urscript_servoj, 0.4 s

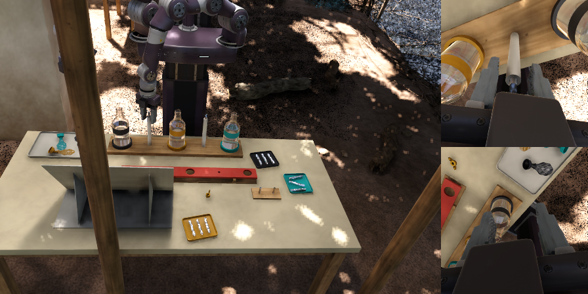R joints 43 13 44 91 1 32 -1, 325 -436 330, 0 1 -100, -69 -73 -1, 55. L joints -58 58 22 83 0 18 28, 278 -163 164, 0 0 -100, -50 -86 0, 40. Torso joints 873. Base. Camera 1591 -37 1071, -77 12 -62, 8 99 10
servoj([0.7541, 0.2270, 0.7742, 1.5855, 0.0143, 0.5561, -0.0099]) # right
rq_move(106) # right
servoj([-1.0161, 1.0080, 0.3781, 1.4455, -0.0012, 0.3103, 0.4890]) # left
rq_move(146) # left
set_torso([0.873])
set_base([0.000, 0.000, 0.0000])

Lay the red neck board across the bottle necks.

servoj([0.7535, 0.2270, 0.7741, 1.5854, 0.0140, 0.5563, -0.0091]) # right
servoj([-0.9995, 0.8463, 0.3753, 1.5568, -0.0050, 0.3570, 0.4415]) # left
rq_move(19) # left
